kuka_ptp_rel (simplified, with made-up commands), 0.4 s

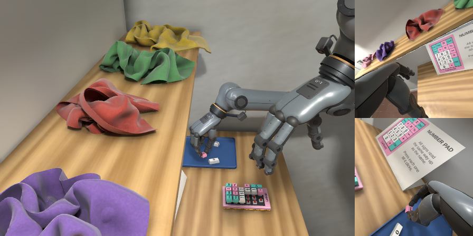R joints -16 33 18 107 45 -61 -13, 448 -506 66, 3 -1 -100, 100 3 3, 2, tips 17 32 124, 25 59 125, 6 44 73, -13 40 65. L joints 89 52 -59 109 -112 93 -107, 499 0 393, 0 0 -100, -100 0 0, 96, tips 17 13 122, 29 -106 123, 6 -107 125, -18 -107 121. Torso joints 727. Camera 825 399 715, -27 -84 -47, -95 32 -3

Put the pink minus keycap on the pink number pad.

R: PTP_REL {A1 -7.12, A2 1.08, A3 -2.79, A4 9.30, A5 23.86, A6 -3.79, A7 -28.89}
R: GRIP(0.0)
L: PTP_REL {A1 -0.06, A2 -0.04, A3 -0.07, A4 -0.03, A5 -0.08, A6 -0.07, A7 0.01}
